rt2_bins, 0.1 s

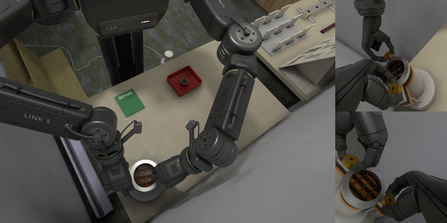R 575 -162 166, 0 0 -100, 100 -5 0, 19, tips 12 24 104, 20 55 104, 6 56 105, -8 36 47, -18 35 43. L 596 -55 167, -1 -1 -100, -4 100 -1, 19, tips 15 -23 104, 19 -55 105, 6 -54 105, -9 -36 47, -18 -35 43. Base. Camera 640 -125 722, -35 24 -90, 38 92 10

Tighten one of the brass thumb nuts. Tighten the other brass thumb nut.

0 128 128 128 128 128 128 242 128 126 128 128 128 128 128 128 128 128 128 128 128 128 128 128 128 128 128 128 128 242 128 130 128 128 128 128 128 128 128 128 128 128 128 128 128 128 128 128
